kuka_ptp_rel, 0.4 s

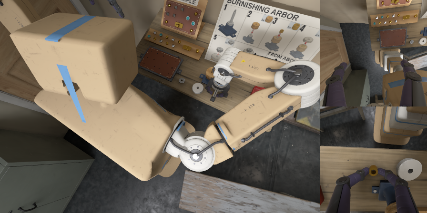R joints 112 29 -125 121 -60 4 83, 330 -232 19, 0 0 -100, -6 100 0, 17, tips 0 -17 146, 0 16 146. L joints 168 22 -132 100 -84 65 -127, 309 268 359, 0 0 -100, 0 -100 0, 126, tips 0 75 146, 0 -74 147. Torso joints 480. Base. Camera -3 -258 848, 16 26 -95, 53 -84 -14

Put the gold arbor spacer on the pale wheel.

R: PTP_REL {A1 7.87, A2 1.14, A3 2.36, A4 2.40, A5 -2.40, A6 7.83, A7 1.63}
R: GRIP(2.1)
L: PTP_REL {A1 -0.21, A2 0.37, A3 0.34, A4 0.46, A5 0.24, A6 -0.35, A7 0.62}
SET_torso({t1 1.7})
